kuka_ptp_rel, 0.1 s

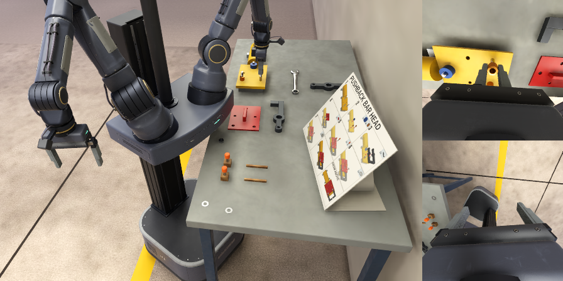R joints 26 -27 -35 126 -29 61 0, 97 -450 1075, 0 0 -100, -76 -65 0, 110. L joints 53 15 -38 124 20 26 -75, 78 508 921, 0 0 -100, 51 -86 0, 23. Torso joints 591. Base. Camera 855 -690 1712, -52 55 -65, 76 65 -7

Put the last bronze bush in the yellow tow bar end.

L: PTP_REL {A1 1.12, A2 0.14, A3 0.91, A4 0.25, A5 1.28, A6 -0.65, A7 -1.47}
L: GRIP(0.0)
